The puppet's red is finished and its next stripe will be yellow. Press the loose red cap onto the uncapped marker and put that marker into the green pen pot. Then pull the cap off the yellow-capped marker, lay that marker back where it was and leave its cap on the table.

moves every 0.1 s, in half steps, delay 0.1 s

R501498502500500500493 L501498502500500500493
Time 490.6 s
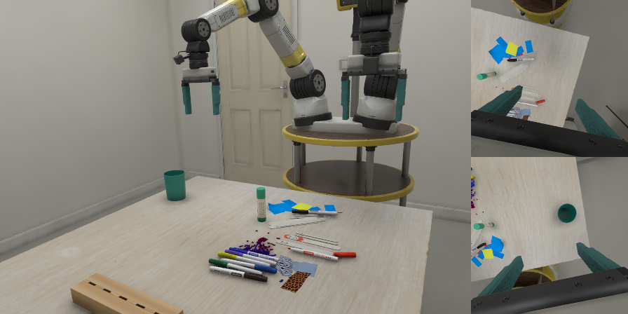C515 R468534542500600500415500552110e527438602 L581533458500600500585500448110e622441533

R511508497502502499500 L498506499501506498500
R526524486505504495481 L491520495499514496481
R546542475510506492500 L482534491498522493500
R561554467515508490469 L476544487496530491488
R568562462516508486500 L473550484497534489500
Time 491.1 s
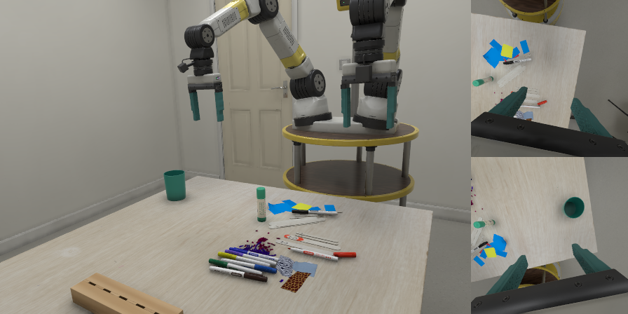C515 R475540538505600506417501556082e526440598 L578538457504600499578496437082e619444530

R568564462516508486488 L473552484497536489488
R568564462516508486500 L473550484496536491500
R571562461516508486488 L473550484496536491488
R570564463516510488500 L472550482497536489500
R570564463516510488488 L471552484497536489488
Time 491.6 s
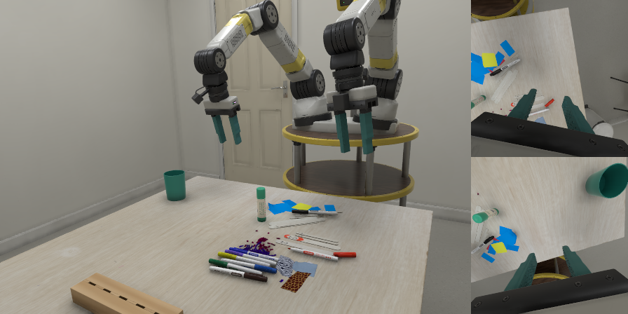C515 R495560525520595522422501563055e524455577 L569554451514599493548487413055e608456523

R571562461516508486500 L471550484497536489500
R569562460516508486490 L473550484497536489488
R564560463516508488500 L473550484497534489500
R560554469513508489495 L471550484496534491489
R550542474511508490500 L469550483496536491500
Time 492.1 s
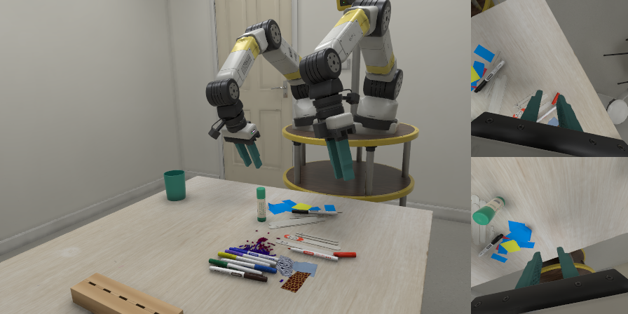C515 R513577515534588535428500569028e525474561 L560569446521597485514481403020e598468519

R536530481508504494500 L468550481497536489500
R522518489505502495500 L464550480497536489500
R509506498 L464550480497536489500
R502500501 L462550479496536491500
L460550479496536491500
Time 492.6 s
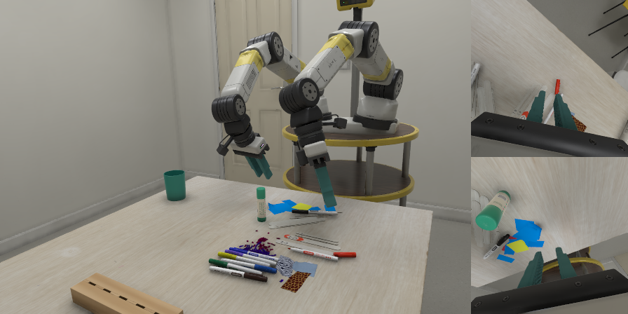C515 R518582512538585538429500571028e526482557 L551582441524594476481480404020e591480517

L461548477496534491500
L464544480496530491500
R501498502 L471534484498524493500
L478524490497520495500
L487514494499512498500
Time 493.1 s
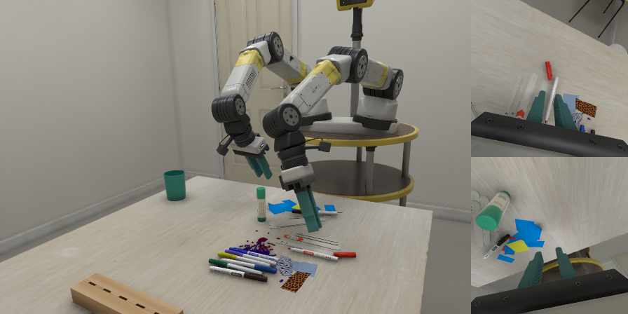C515 R518582512538585538429500571028e526482557 L541594435524591467452481414020e582500517

hold
hold
hold
hold
L503498503
R503498503 L505498505
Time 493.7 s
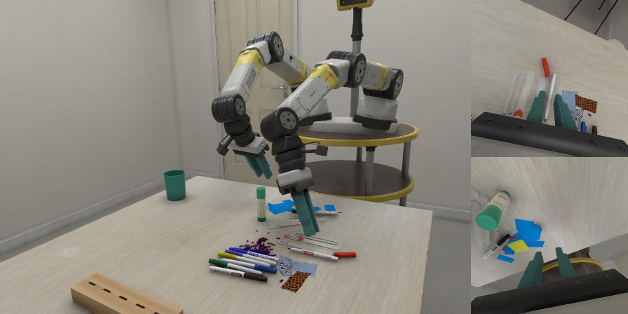C515 R518582512538585538429500571028e526482557 L540595434523591466451481415020e582501517

hold
L503496503
R501498502
hold
L502500501
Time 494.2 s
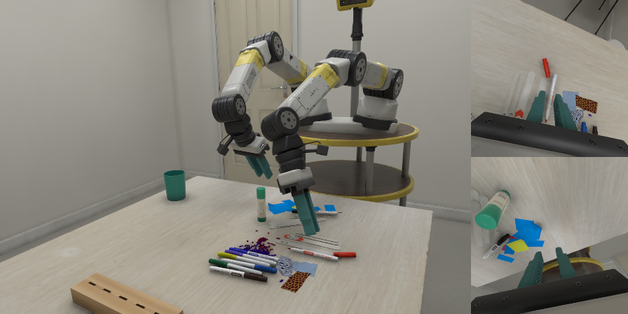C515 R519582512538585538429500571028e526481557 L540595435523591466451481415020e582500517

L499512498
L498526493
L498538491
L496540491
L497532495
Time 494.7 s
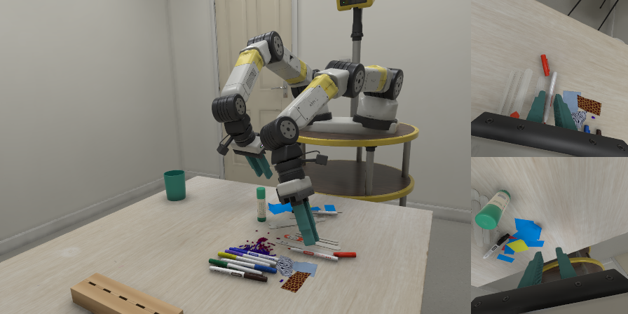C515 R519582512538585538429500571028e526481557 L539603432523591466451481415020e581512516

L500520500
L501508502
hold
hold
L503500503498500499480
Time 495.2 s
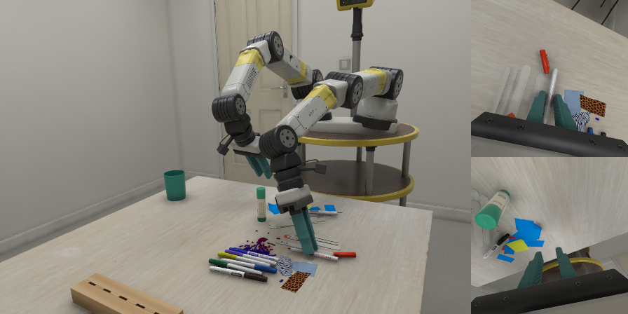C515 R519582512538585538429500571028e526481557 L539605431523591466451481415020e580517517

hold
hold
hold
hold
hold
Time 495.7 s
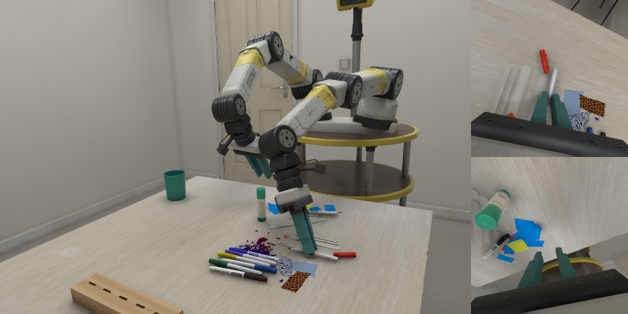C515 R519582512538585538429500571028e526481557 L539605431524591466451481415011e580517517

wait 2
L503486505
L503468505499502502500
L504454509499506502500
L504452516500510500500
L501464527500518500500
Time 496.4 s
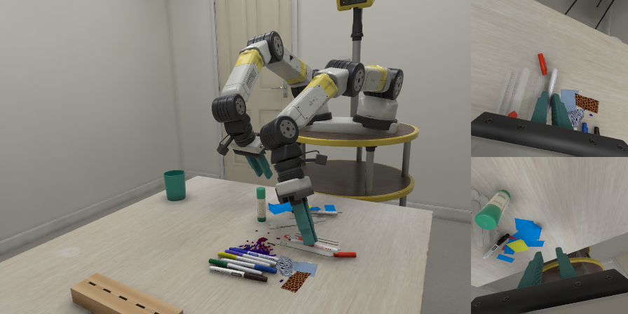C515 R519582512538585538429500571028e526481557 L539598433522591464447480417011e582503517

L500480539500528500500
L502488546500534500500
L502492548500534500500
L499494549500534500500
L499494549502536499500
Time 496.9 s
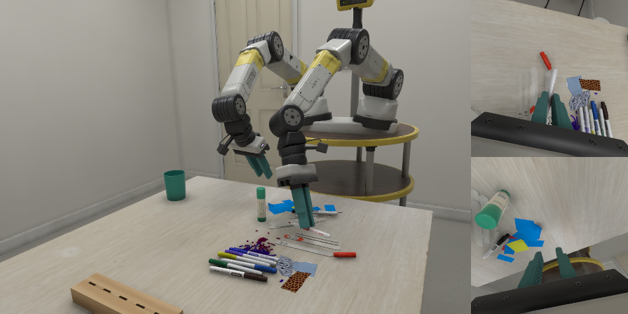C515 R519582512538585538429500571028e526481557 L538595444510591459425480437011e585481521

L500492548502536499500
L502494548500536500500
L501494550500536500500
L499494549502534501500
L499494549502534501500
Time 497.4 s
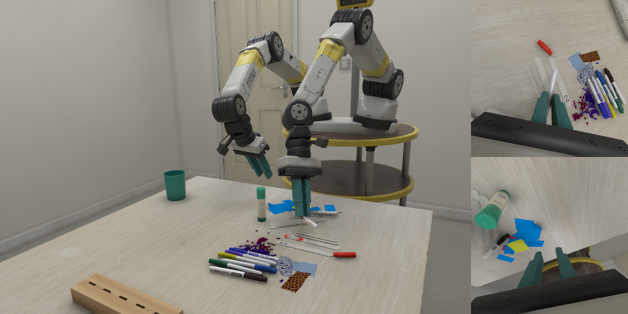C515 R519582512538585538429500571028e526481557 L538593458496591459408481466011e589468525

L499494549500534500500
L499492549500536500500
L501494550500536500500
L501494550500534500500
L499494551500534500500
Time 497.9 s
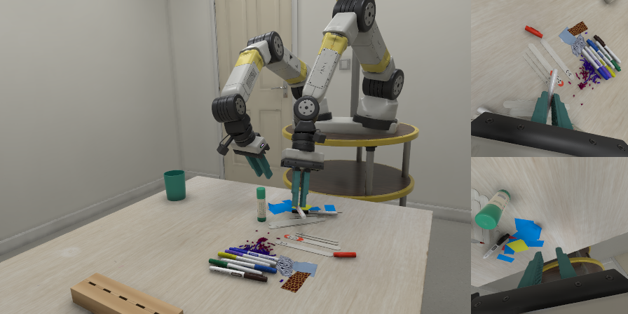C515 R519582512538585538429500571028e526481557 L538592471482591462402481499011e592459530

L501496552500536500500
L501494552500536500500
L501494552500536500500
R502496499 L501494552500534500500
R508492479 L502496552500534500500
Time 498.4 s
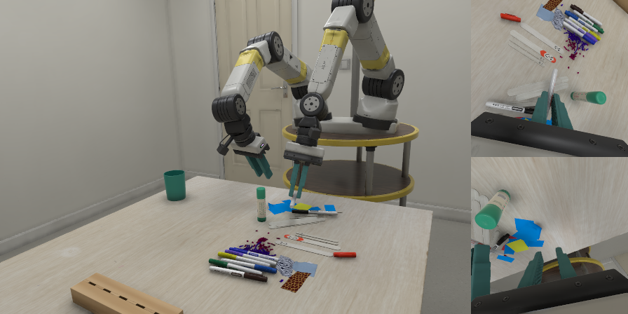C515 R519582512538585538429500571028e526481557 L537590485471591470407481532011e592453537

R514486456 L502496552502536501500
R521478431 L502498552502536501500e485492525
R524476417 L504498553500534500500
R527492439 L502496552500532500500
R528510466 L505496543500528500500
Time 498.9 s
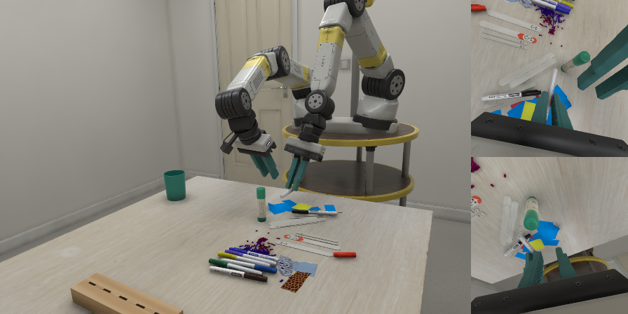C515 R523578494538585538429500571028e532498548 L537589498463591482423480560011e589449544

R523520492 L503498534500522500500
R515522506 L501500527500516500500
R508512508 L502500515
L503500505500502500500
L501500502
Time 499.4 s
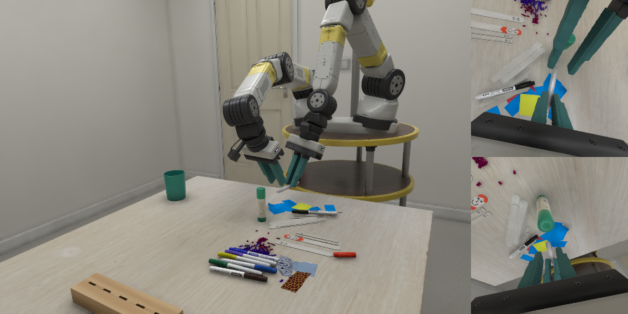C515 R527582494538585538429500571028e533499547 L537589504461591486431481570011e590448545

hold
hold
R506506508
R511516511500500500495
R515524514
R518528517500502500493
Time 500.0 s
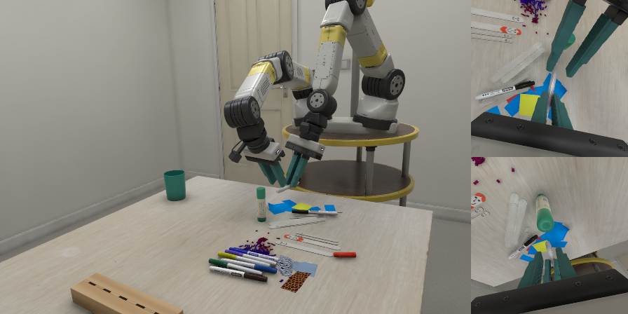C515 R528584495538585538429500571028e533497547 L537589504461591486431481569011e590448545

R514522516
R510514511
R507506506
hold
R501498502
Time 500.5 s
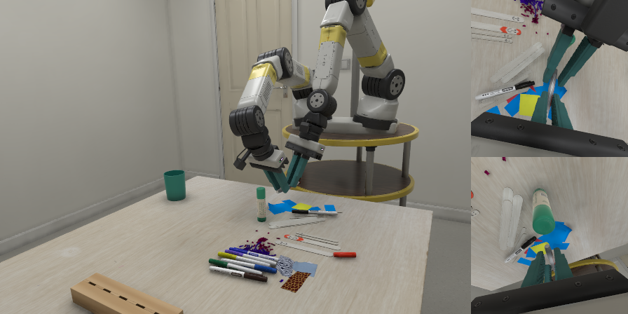C515 R531589497538584538430500572021e533495548 L537589504461591486431481569011e590448545

R501498502498500499479
hold
hold
hold
hold
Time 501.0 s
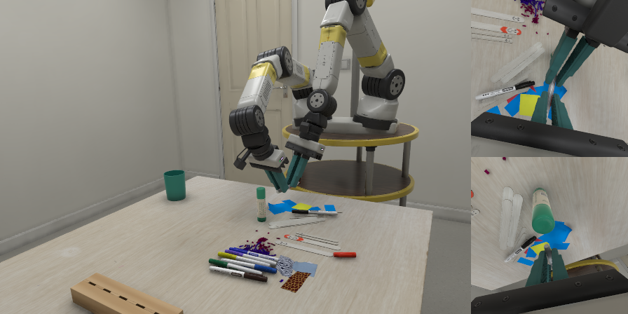C515 R531589497538585537430500572011e533494548 L537589504461591486431481569011e590448545

hold
hold
hold
L501500502500500500513
hold
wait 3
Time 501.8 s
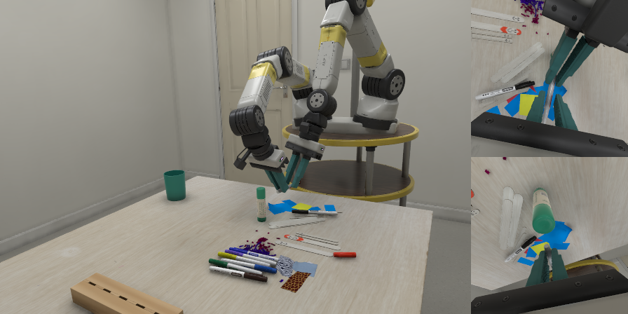C515 R531589497538585537430500571011e533494548 L537589504461591486431481569024e590448545

hold
Le505504491
Le519504474
Le533504463
Le536506460
Le530506465
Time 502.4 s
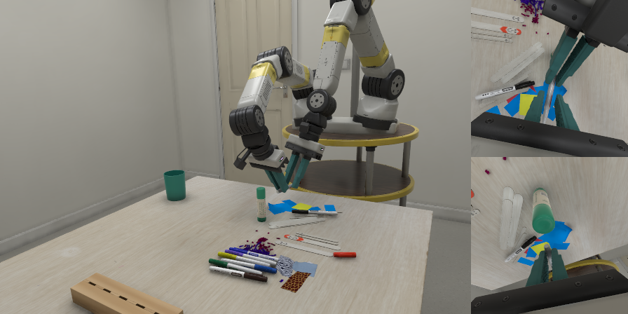C515 R531589497538585537430500572011e533494548 L537589504461591486430481569024e596449539

Le525508469
L505494505e530504473
L511480507e550498468
L515466506e573494460
L520454501499496502500
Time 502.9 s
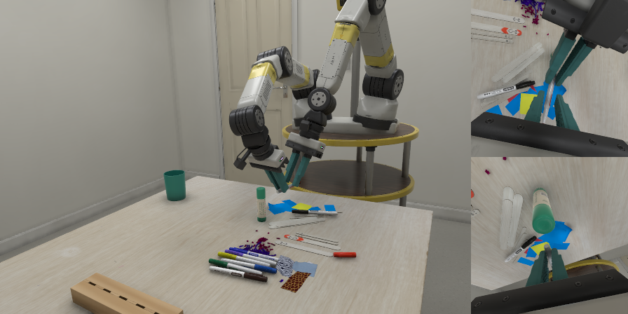C515 R531589497538585537430500572011e533494548 L538587504461591486431481569024e604448534

L524458496502490501500
L523476483502480501500
L525494469502472501500
R499500502 L524504465502466499500
L525506459502464499500
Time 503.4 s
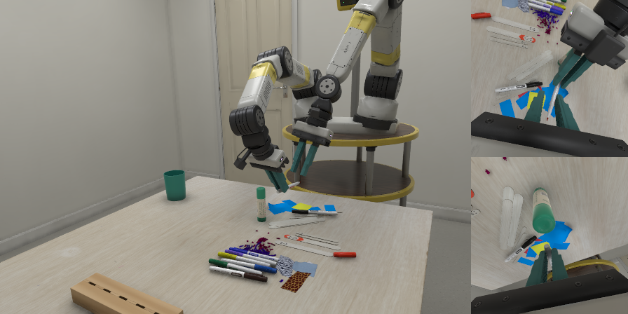C515 R531589497538585537430500572011e533495548 L544578498464591481420480556024e614444533

L525506459502464501500
L525506459502464501500
L525508461502464501500
R501498502 L525508459502464501500
L525506459502464499500
